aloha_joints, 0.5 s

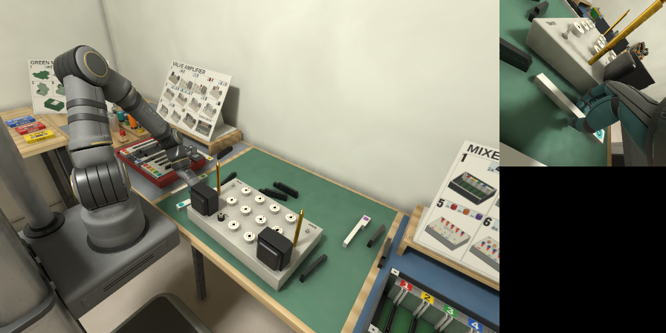R joints -70 31 -47 132 -11 47 131, 323 16 19, 0 0 -100, -16 -99 0, 21, tips 13 23 105, 18 57 106, 4 56 105. Torso joints 541. Base. Camera -87 -539 610, 65 51 -56, 64 -77 5
[-1.219, 0.547, -0.823, 2.311, -0.194, 0.817, 2.289, 0.26, 0.013, 0.023, 0.105, 0.018, 0.057, 0.106, 0.004, 0.056, 0.105, 0.541, 0.000, 0.000, 0.000]

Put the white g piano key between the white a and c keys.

[-1.220, 0.547, -0.823, 2.312, -0.195, 0.818, 2.290, 0.00, 0.014, 0.037, 0.103, 0.018, 0.045, 0.105, 0.004, 0.046, 0.105, 0.541, 0.000, 0.000, 0.000]
